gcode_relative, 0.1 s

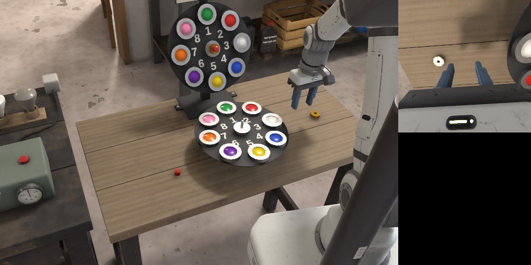R 522 -53 89, 0 1 -100, -23 97 1, 44. Camera -356 446 847, 72 -15 -68, -18 -98 2

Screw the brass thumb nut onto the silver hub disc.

G91 G1 X5.8 Y-15.4 Z-9.5
